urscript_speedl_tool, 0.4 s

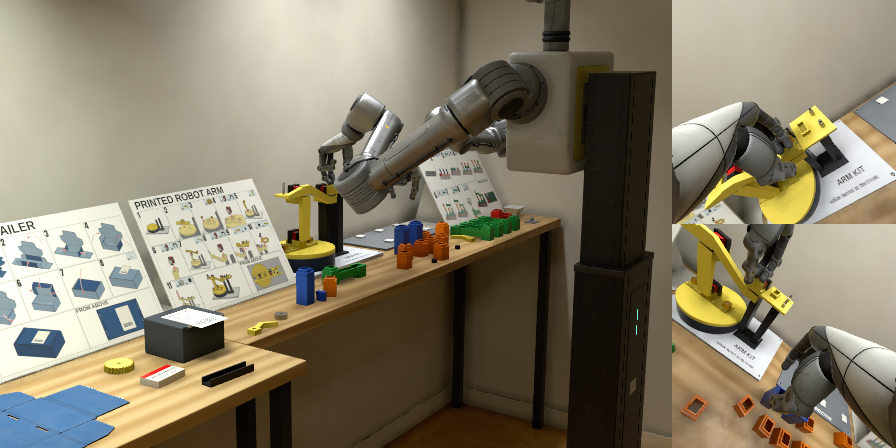R 188 413 2495, 0 100 0, -84 0 54, 26, tips 14 21 134, 17 80 135, 7 47 80, -11 44 71. L 1 365 2443, -1 100 4, 80 3 -60, 21, tips 15 -32 135, 26 -69 135, 7 -69 135, -11 -43 71. Base. Camera 604, 0 20 98, 100 0 0

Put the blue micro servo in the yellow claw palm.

speedl(in_tool([0.000, 0.001, 0.000, 0.00, 0.00, 0.00]), a=5) # right
rq_move(191) # right
set_thumb([0.000, 0.000, 0.000]) # right
set_index([0.000, 0.000, 0.000]) # right
set_middle([0.000, 0.000, 0.000]) # right
set_ring([0.000, 0.000, 0.000]) # right
speedl(in_tool([0.001, -0.001, -0.049, 0.01, 0.00, 0.00]), a=5) # left
rq_move(203) # left
set_thumb([0.000, 0.000, 0.000]) # left
set_index([0.000, 0.000, 0.000]) # left
set_middle([0.000, 0.003, 0.000]) # left
set_ring([0.000, 0.000, 0.000]) # left
set_base([0.000, 0.000, 0.000])
